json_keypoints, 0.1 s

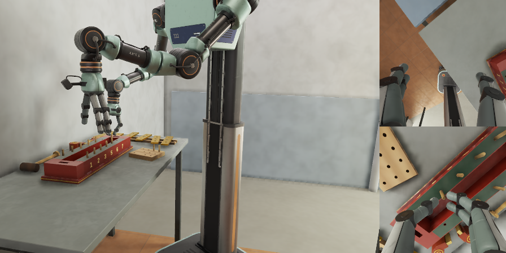R 297 -387 889, 13 8 -99, 99 -1 13, 14, tips 0 -16 146, 12 16 146, -12 15 146. L 601 154 1055, 0 0 -100, 0 -100 0, 126, tips 0 75 145, 12 -74 147, -12 -74 147. Base. Camera 923 969 1222, -63 -75 -20, -77 64 2
{"right": {"points": [281.6, -395.7, 1007.6, 280.0, -386.4, 886.8, 314.1, -386.6, 891.2], "thumb": [0.0, -16.4, 145.7], "index": [11.5, 15.5, 146.4], "middle": [-11.5, 14.6, 146.4]}, "left": {"points": [600.9, 153.6, 1174.9, 600.7, 80.7, 1054.9, 600.6, 226.8, 1055.0], "thumb": [0.0, 75.1, 145.4], "index": [11.5, -74.1, 146.5], "middle": [-11.5, -74.1, 146.5]}, "base": [0.0, 0.0, 0.000]}

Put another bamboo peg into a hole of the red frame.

{"right": {"points": [285.5, -394.7, 1014.9, 280.1, -386.0, 894.1, 314.3, -386.2, 897.4], "thumb": [0.0, -16.4, 145.8], "index": [11.5, 15.2, 146.3], "middle": [-11.5, 14.1, 146.2]}, "left": {"points": [601.0, 153.8, 1175.0, 600.7, 80.8, 1054.9, 600.6, 226.9, 1055.0]}, "base": [0.2, 0.0, 0.000]}
